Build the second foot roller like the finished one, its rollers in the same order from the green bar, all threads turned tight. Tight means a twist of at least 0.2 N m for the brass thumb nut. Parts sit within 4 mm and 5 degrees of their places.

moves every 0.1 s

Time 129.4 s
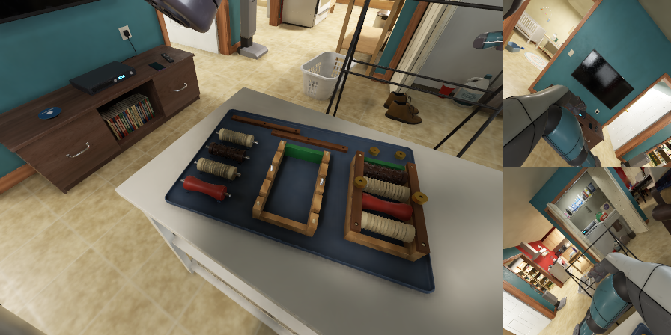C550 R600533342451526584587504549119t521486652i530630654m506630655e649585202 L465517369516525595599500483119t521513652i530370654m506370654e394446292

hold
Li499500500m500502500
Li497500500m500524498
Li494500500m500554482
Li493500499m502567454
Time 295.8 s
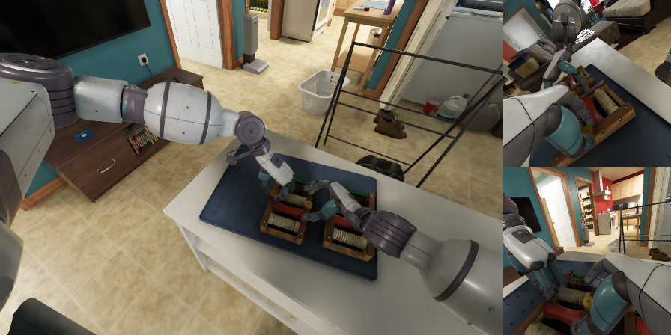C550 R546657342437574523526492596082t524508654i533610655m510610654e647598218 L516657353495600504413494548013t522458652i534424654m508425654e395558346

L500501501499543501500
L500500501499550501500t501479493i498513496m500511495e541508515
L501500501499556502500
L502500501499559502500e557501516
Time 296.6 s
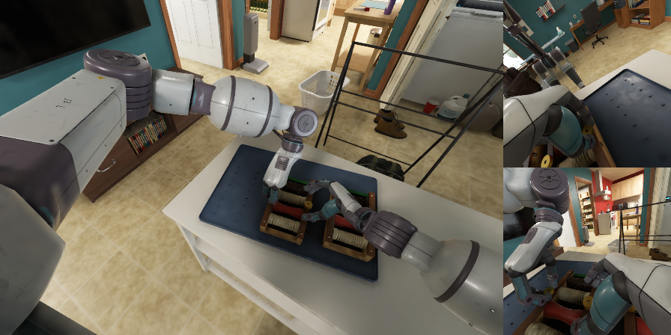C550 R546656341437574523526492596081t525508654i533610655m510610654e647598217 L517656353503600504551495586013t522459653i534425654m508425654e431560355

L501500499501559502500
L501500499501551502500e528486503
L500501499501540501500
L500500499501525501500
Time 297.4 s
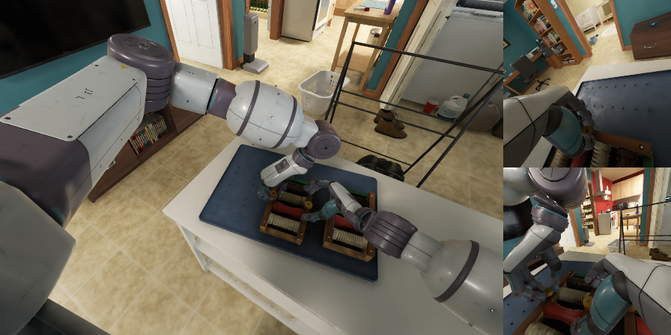C550 R546656342437574523526492596082t525508654i533610655m510610654e647598217 L517656353504600501594496533013t522459653i534425654m508425654e443555356

L500500500500497500500t500501500i500499500m500499500
L500499500500495500500
L500497501500489499500i500499500e496499500
L500495502500480499500t500500499i500499500m500499500
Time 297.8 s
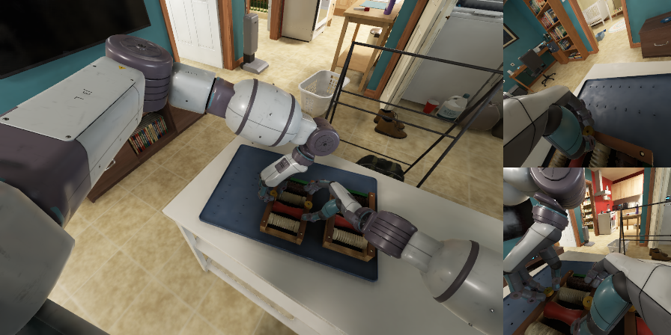C550 R546656342437574523526492596082t525508654i533610655m510610654e647598217 L517655353504600502590496544017t522461653i535423654m508424654e442555356

L500494503500463499500t500501500i500498500m500498500e483505499
L500495502500448500500t500503500i500497500m500497500e474509497
L499495502499441500500e465510496
L498496502499439500500e456509494
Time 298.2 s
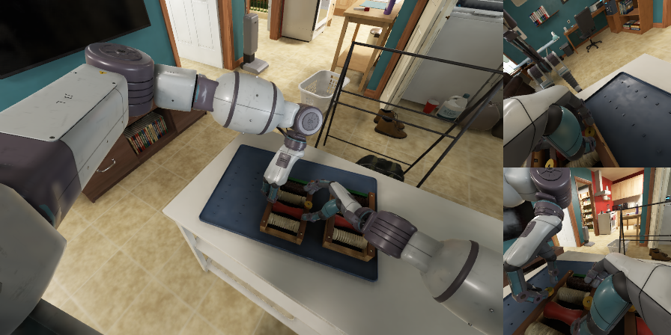C550 R546656342437574523526492596082t525508654i533610655m510610654e647598217 L517653353501600505538495592022t522463653i535420654m508421654e433557355

L498499501499439499500t500502500i499499500m500499500e449508491
L498499501500439499500m500499500
L498500501500439499500m501499500e443501485
L498501500500439498500m501499500
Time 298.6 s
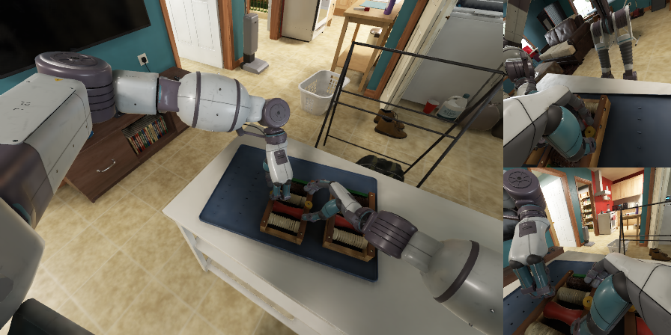C550 R546656342437574523526492596082t525508654i533610655m510610654e647598217 L516653354495600505453493588025t522465653i534419654m509420654e412559351

L499500499500444498500e450493483
L499500498500450498500
L500500499500457498500e468487488
L500502498500463498500
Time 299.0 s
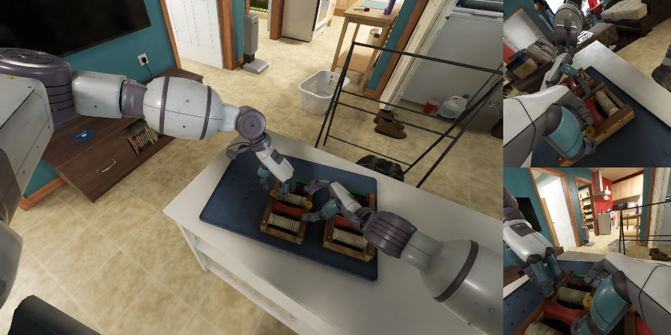C550 R546657342437574523526492596081t525508654i533610655m510610654e647598218 L516653353493600502408493538025t522465653i534419654m509419654e396556346

L501500499500467498500
L501500499500469499500
L500500499500470499500e486503493
L500501499501471499500
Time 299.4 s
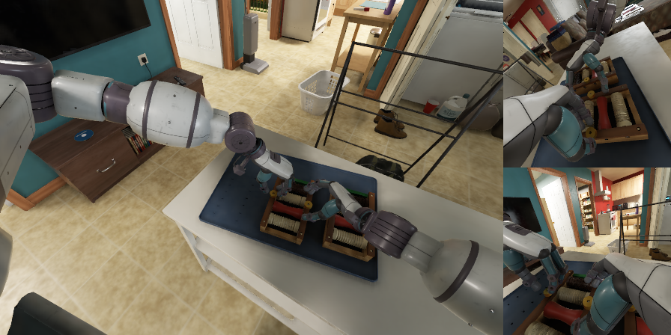C550 R546656341437574523526492596081t525508654i533610655m510610654e647597217 L516653353494600498400494494025t522465653i534419654m509419654e390553343

L500501499501471500500
L500500500501469500500
L500501499501467500500
L500501499501463500500
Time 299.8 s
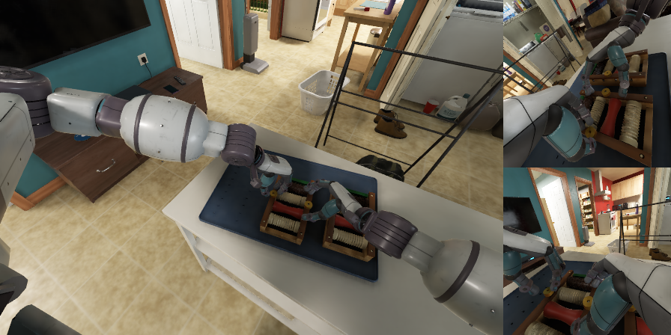C550 R546656341437574523526492596081t525508654i533610655m510610654e647598217 L516653352495600496413493450025t522465653i534419654m509419654e386561340

L501500500501460500500e507523499
L501501500501456500500
L502500499501451500500
L502503499501446501500e540533510
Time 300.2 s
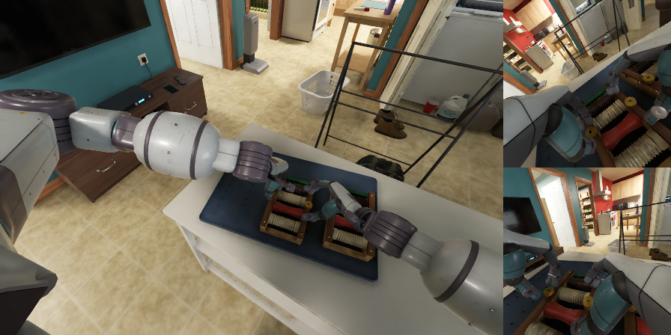C550 R546656342437574523526492596081t525508654i533610655m510610654e647598217 L516653352499600493462493408025t522465653i534419654m509419654e391572340

L502504500501442502500
L503506501501444502500e554534510
L502509500501453502500e547530506
L501507501501467502500
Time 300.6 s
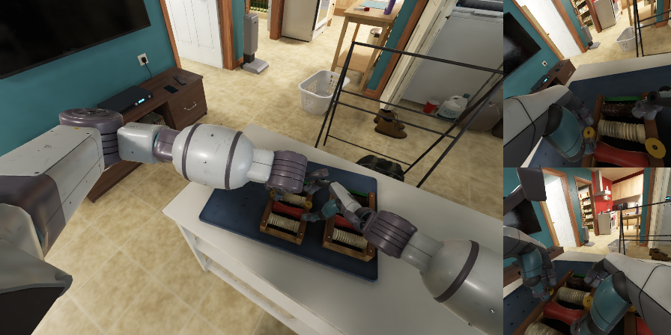C550 R546656342437574524526492596082t525508654i533610655m510610654e647598217 L517655352503600495534494406025t522465653i534419654m509419654e410585344

L500505500500483502500
hold
hold
hold
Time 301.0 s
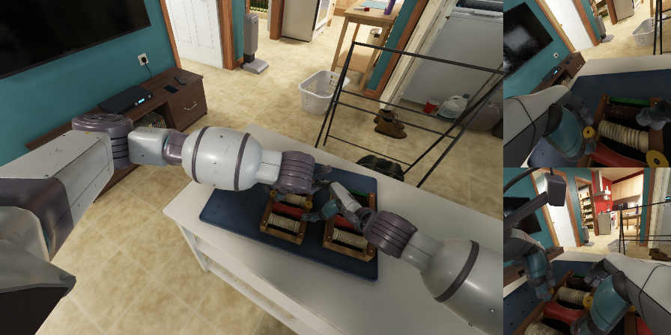C550 R546656342437574523526492596081t525508654i533610655m510610654e647598217 L517656352502600495542494409025t522465653i534419654m509419654e414588343

hold
hold
L501502500
hold
hold
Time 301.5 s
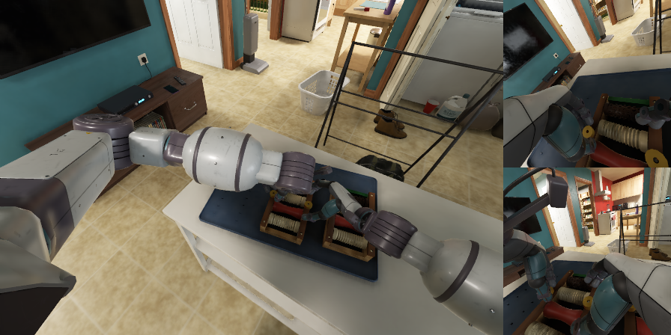C550 R546656342437574523526492596081t525508654i533610655m510610654e647598217 L517656352502600495542494409025t522465653i534419654m509419654e415589343

hold
L500501501t500499500i500502500m500502500
L500502501500500501500t500497500i500505500m500504500
L500502500500502501500
L501501500500504500500i500505500m500504500
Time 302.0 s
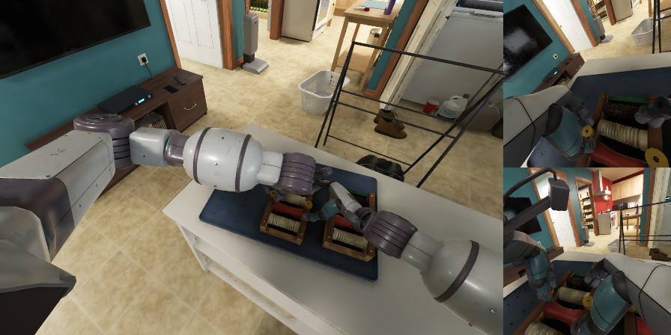C550 R546656342437574523526492596082t525508654i533610655m510610654e647598217 L517657352501600495540495409019t522462653i534423655m509422654e415589343

L500500500500511500500t500498501i499500500m500500501
L500500499500522500500t500497501i500499500m500499500e482485501
L499500499500538500500t501489497i499507498m499506498
L499500499500552499500t502477492i498515496m499512495e453468495
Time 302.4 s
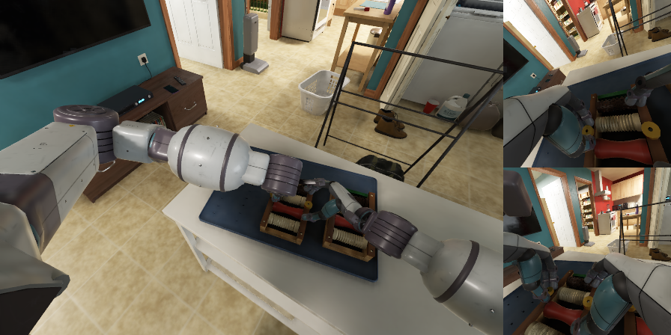C550 R546656341437574524526492596082t525508654i533610655m510610654e647598217 L517657352498600495501495400016t522459653i534423655m509423654e408583344

L499500500499559499500t503471488i497518494m499516493
L498499500499559499500t502474489i497516494e454464490
L499499500499554499500t502474490i497517494m499515494
L499499501499549499500t502476491m499514495e476468495
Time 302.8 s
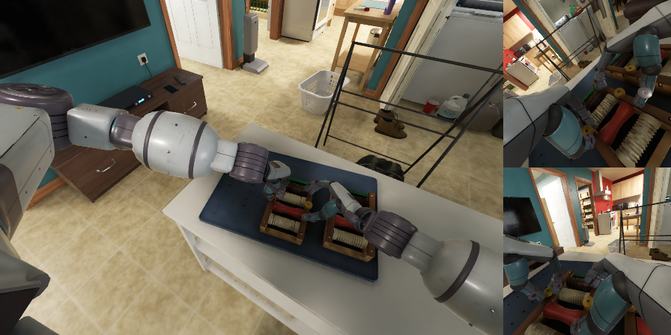C550 R546656341437574523526492596082t525507654i533610655m510610654e647598217 L516657351494600497429494430013t522458652i534425655m508425654e391569341

L500499502498543499500i497516495
L500499501498538499500t502477492i497515495m500512495
L500499501498535499500t502480493i498513496m501510496e504471507
L500500501499533499500t502482494i498512496m501509496
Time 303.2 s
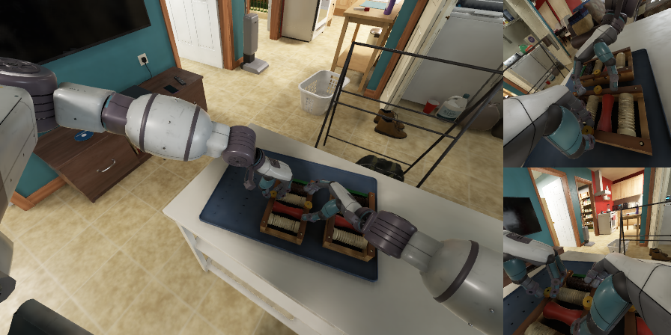C550 R546657342437574523526492596082t525507654i533610655m510610654e647598217 L516657352494600500403494478013t522459653i534425655m509425654e389558342

L500499502499530500500t501484495i498511497m500508497e516468512
L500499501499528500500t501485496i498510497m500507497
L500500502499527501500t501486496
L500500502499529501500t501487496i498509497m500506497e508513503
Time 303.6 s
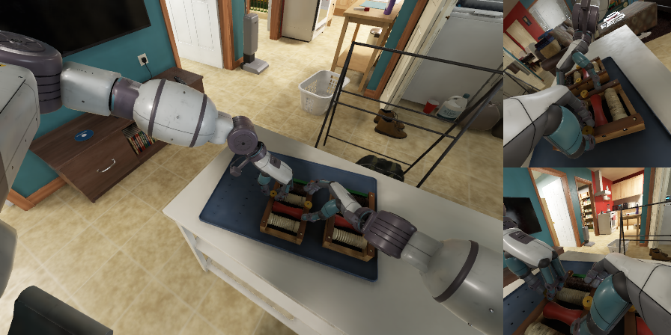C550 R546657342437574523526492596082t525508654i533610655m510610654e647598218 L516657353494600502402494518014t522460653i534425655m509425654e394549346

L500500502499532501500t501488496i498508497
L499500502499536501500t500489497m500505498e513527503
L500500502499541501500t500488496i498509497m500506498
L500500502499547501500t501485495i498511496m500508497e533516511
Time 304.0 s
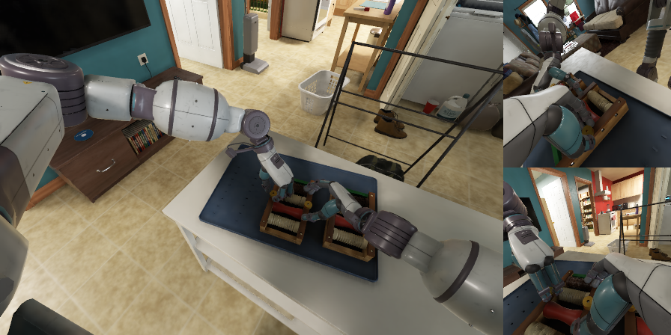C550 R546656341437574524527492596082t525508654i533610655m510610654e647598217 L516657353496600503426494566014t522459653i534425655m509425654e400559347

L501500503500555501500t501484495
L501500502500560501500e554504516
L502500502500562502500t501484495
L502500502500562502500t501483494i497511496m499509496e558495513
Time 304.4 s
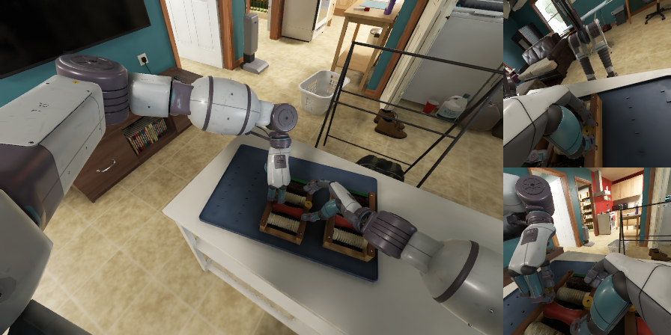C550 R546656342437574524527492596082t525508654i533610655m510610654e647598217 L517657353501600505501495600014t522459653i535425655m509425654e419561353

L502500501501562502500e554492510
L502500500501561502500e549489508
L502500500501561502500t502481494i498512496e542487506
L502500499501556502500t502479493i498513496m500510496e536481505
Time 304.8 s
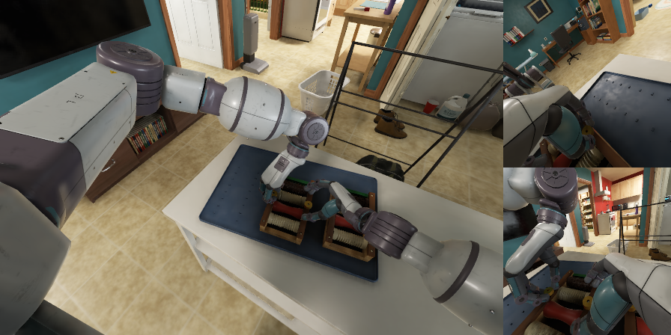C550 R546656341437574524527492596082t525508654i533610655m510610654e647598217 L517657353504600502577495564013t522459652i534425654m508426654e437557356

L501500499502546501500t502478493i497514496e526479503
L500500499501530501500
L500500500501514501500t501479493
Lt501481494i498513496m500508497
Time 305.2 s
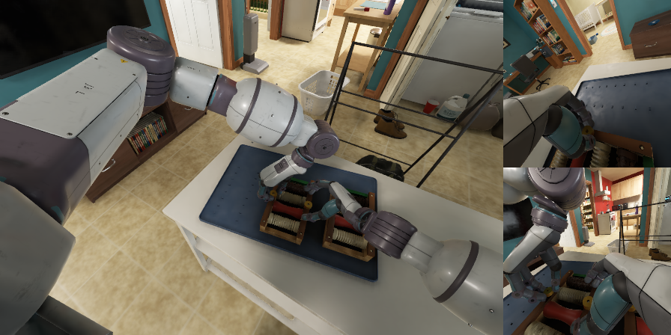C550 R546656342437574524527492596082t525508654i533610655m510610654e647598217 L517657353504600501595496532013t522460653i534425655m508426654e444552357

L501500500t501482494i498512496m500507497
Lt501484495i498511496
Lt500492498i498505498m500504499
L501500500500499500500t500499500i499500500m500501500
L501499500500498500500t500501500i500499500m500499500
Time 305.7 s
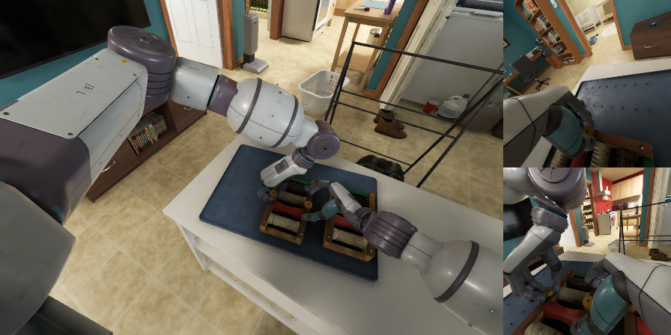C550 R546656342437574524527492596082t525508654i533610655m510610654e647598217 L517657353504600501594496533015t522461653i534425655m509425655e445552357

L501500501500497500500
L501499501500492500500t500501500i500500499m500499500
L500496501500485500500i499500500
L500494502501472500500t500504500i499496500m500496500e488503499
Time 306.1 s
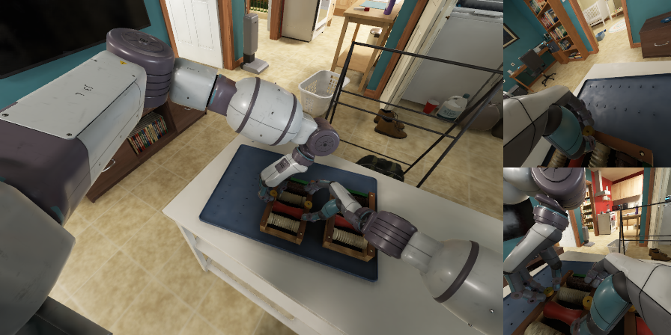C550 R546656342437574524527492596082t525508654i533610655m510610654e647598217 L517656353504600502590496544018t522462653i534423655m509423655e443553357

L500493502500455500500i499496500m500496499e479506499
L500494503500443499500t500502500m500496499e468509497
L499497502500439499500e458510495
L498497502500438499500i500499500e451507493
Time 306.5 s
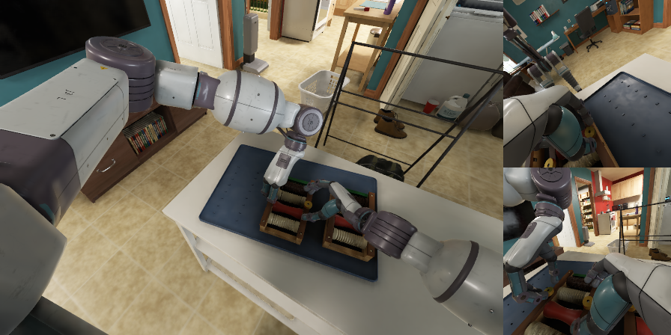C550 R546657342437574524527492596082t525508654i533610655m510610654e647598217 L517653354501600506537494593026t522465653i533419655m509419654e432555356

L497500500499438499500e446506490
L497500500499438498500
L498499501500438498500t499501500e441498484
L498500500500442498500i500501499
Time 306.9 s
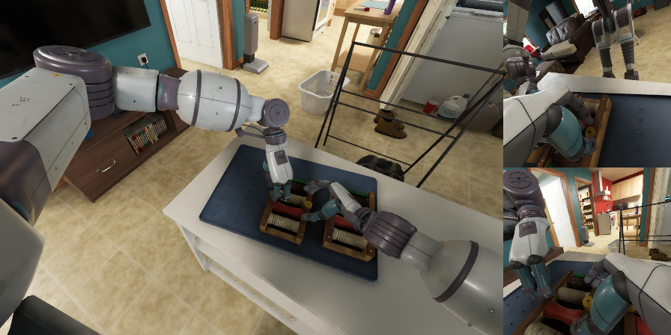C550 R546657342437574524527492596082t525508654i533610655m510610654e647598217 L516653353495600505451493587026t522465653i533418655m509419654e410557351

L499500499500449498500e457490486
L499501498500455498500
L500500499500461498500
L500500499500465499500e482484493
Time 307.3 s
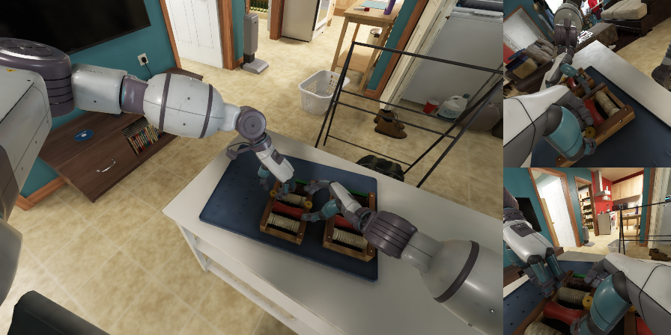C550 R546656342437574524527492596082t525508654i533610655m510610654e647598217 L516653353493600502408493538026t521465653i533419654m509419654e396552346

L500501499501469499500
L501500499501471499500e487496494
L500501498500472499500
L500501499500473499500
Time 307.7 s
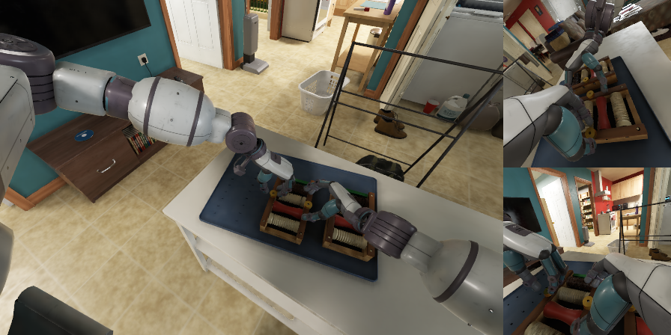C550 R546657342437574524527492596082t525508654i533610655m510610654e647598217 L516653353493600499400493495026t521466653i533419654m509419654e391550345

L500501500501471500500
L500501499501469500500
L500500500501466500500
L500500500501462500500e500527496
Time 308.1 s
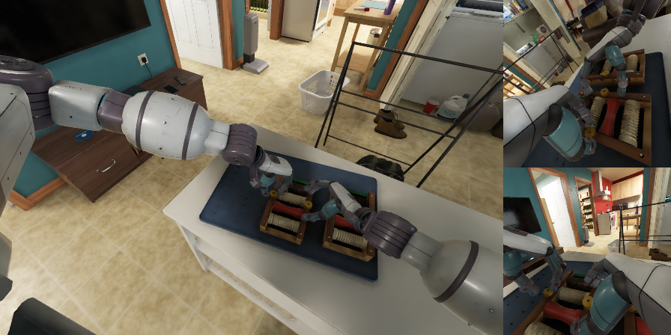C550 R546657342437574524527492596082t525508654i533610655m510610654e647598217 L516653352494600496412493453026t521466653i533419654m509419654e388558342

L500501500502458500500
L501501499502453500500e520528504
L502501499501448500500
L502502500501444501500e545532512
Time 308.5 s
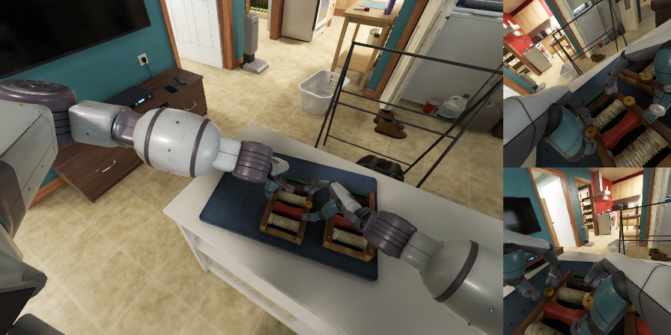C550 R547657342437574524527492596082t525508654i533610655m510610654e647598217 L516653352498600494460494409026t521466653i533419654m509419654e394570343

L502506500501441501500e554536512
L502507501501447502500e552533509
L502509501501457502500e543529504
L500507501500473502500
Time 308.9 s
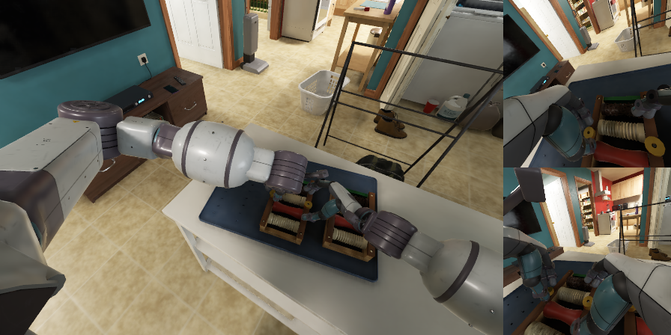C550 R546656341437574524527492596082t525508654i533610655m510610654e647598217 L517655352503600495533494406026t521466653i533419654m509419654e412583345

L500504500500489502500
hold
hold
L500501500500500501500t500499500i500499500
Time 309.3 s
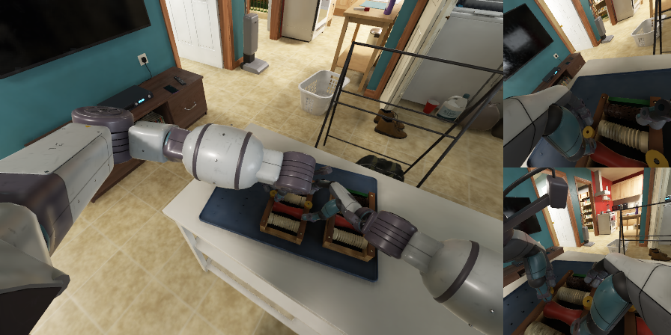C550 R546656342437574524527492596082t525508654i533610655m510610654e647598217 L517656352502600495542495409026t521466653i533419654m509419654e415585345

L501502500t500496500i500502500m500503500
L501502500500501501500t500495500i500503500m500504500
L500501500500504500500
L500501500500511500500t500496500i500503500m500504500
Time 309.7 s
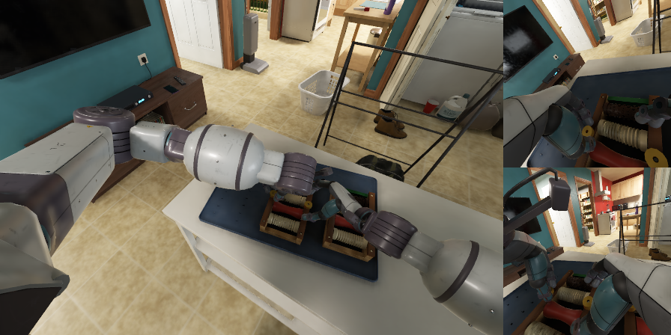C550 R546656342437574524527492596082t525508654i533610655m510610654e647598217 L517656352501600495540495408019t521462653i533422654m509422654e415585345

L499501500500521500500t500501500i500503500m500499500
L499500499500536500500t500501500i500503500e469477499
L499500499499549500500t501487496i499504499m500505498
L499500500499556500500t503473491i498511496m500513495e452466492
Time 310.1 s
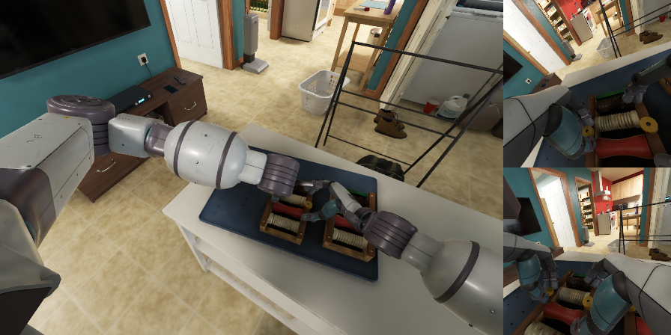C550 R546656341437574524527492596082t525508654i533610655m510610654e647598217 L517656352497600495494495400019t522461653i534422655m509422654e404577345

L498500500499557499500t504463484i497517493m499518492
L498499501499554499500t504465485i498518493m499517493e461467490
L499499501498550499500
L500499502498545499500t502467486i497519493e485468499
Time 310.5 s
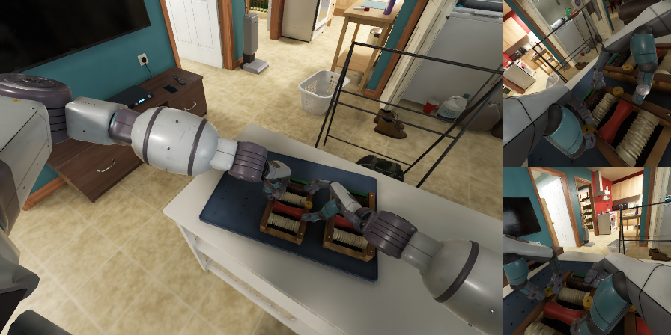C550 R546656342437574524527492596082t525508654i533610655m510610654e647598217 L516657352493600497426493433012t524457652i535423654m508425653e390564342

L501499501498541498500t500469487i496517494m500514494
L501499501498536499500t500471488
L501499501498532499500t500472489i497516495m500512495e512468510
L501499500499529500500t499474490i497515495
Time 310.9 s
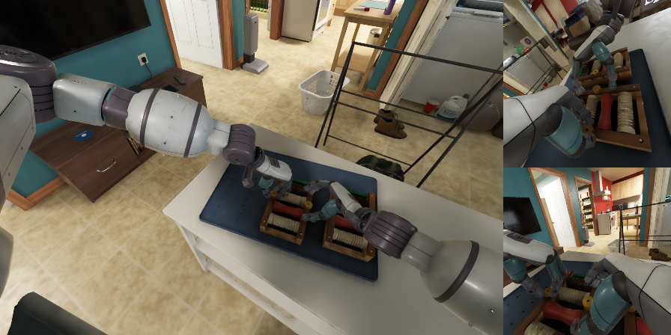C550 R546656341437574524527492596082t525507654i533610655m510610654e647598217 L516657352493600499402493481012t524457652i534423654m508425653e391552344

L501499501499527500500t499475490m500511495
L501500501499527501500t499476491i497514495
L500500501499527501500t498482494i498510497m500507497
L501499501500529500500t498481494i498511497m500508497e506518501
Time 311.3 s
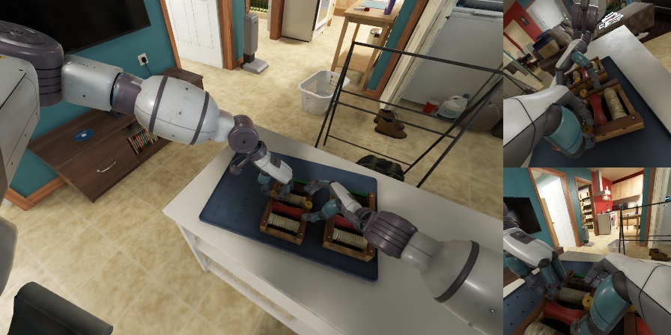C550 R546656342437574524527492596082t525507654i533610655m510610654e647598217 L516657353493600501402493519013t524457652i534423654m508425653e396547347

L500499501499533500500t498479492i498512496m500509496e507528501
L500500501499538500500t498477492i497513496
L500500501499545501500t498479492
L501500501500550501500i497512496e539510513
